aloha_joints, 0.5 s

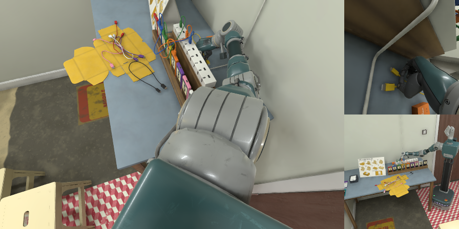R joints -13 49 60 50 71 -74 -95, 251 -739 801, 8 -24 -97, 95 30 0, 0, tips 18 40 107, 19 52 108, 7 43 69, -10 40 61, -21 40 55. Torso joints 721. Base. Head -63 62. Camera 80 -64 1423, 21 -41 -88, -89 -46 0
[-0.220, 0.854, 1.048, 0.877, 1.237, -1.296, -1.652, 0.00, 0.018, 0.040, 0.107, 0.019, 0.052, 0.108, 0.007, 0.043, 0.069, -0.010, 0.040, 0.061, -0.021, 0.040, 0.055, 0.721, 0.000, 0.000, 0.000, -1.097, 1.081]

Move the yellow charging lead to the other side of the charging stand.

[-0.344, 0.917, 1.206, 1.132, 1.208, -1.418, -1.394, 0.00, 0.019, 0.049, 0.102, 0.021, 0.044, 0.103, 0.007, 0.043, 0.063, -0.010, 0.041, 0.057, -0.021, 0.041, 0.052, 0.722, 0.000, 0.000, 0.000, -1.097, 1.081]
